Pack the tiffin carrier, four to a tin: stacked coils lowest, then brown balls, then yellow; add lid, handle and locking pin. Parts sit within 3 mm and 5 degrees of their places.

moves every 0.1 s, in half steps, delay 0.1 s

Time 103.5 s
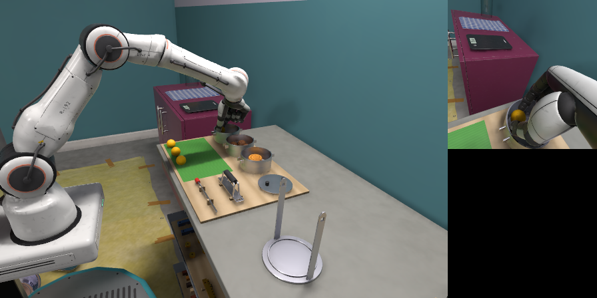C527 R497608524470594517538495592011t523544677i521590678m509563592r486560581l469559574e427517428

Rt500499500i500501500
Rt500499500i500501500
Rt500498500i500502500
Ri500501500m500500503r500499502l500499502
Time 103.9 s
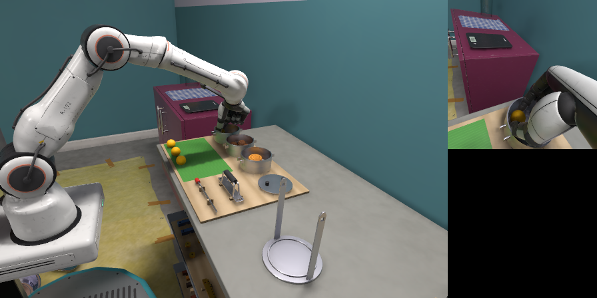C527 R497610524470594518538495592013t522543677i522591678m509563592r486560581l469559574e427517428

Rm500501505r500498506l501498505
Rm499501505r500498506l501498505
Rt499499500m500500503r500498504l501498503
Rm500500503r500499502l500500502
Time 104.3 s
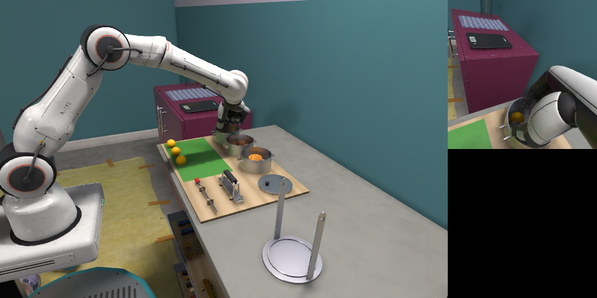C527 R497610524470594518538495592015t522542677i522592678m509564596r486558587l469557579e427517428

Rm500499502
Rm500499502
Rm500499502
R498498498
R500482498
R500460498t500497499i499501499
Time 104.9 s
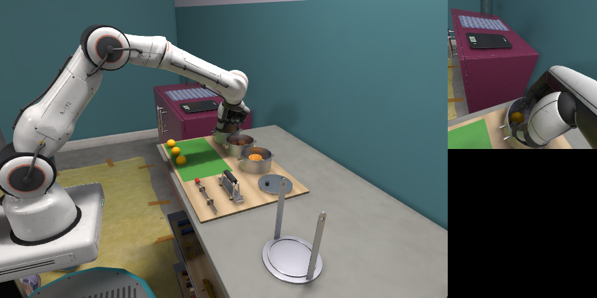C527 R497609524470594517538495592014t521542677i522592678m509562600r486557589l469556581e427517428

R494436496500500496500t500492500i499507500m499500502r500500502l501499502
R480428493498502494500t500493500m499500503r500500503l501500502
R451452483493506486500i500505500m500500503r500500503l501500502
R423486473485510477500m500500503r500500503l500500502
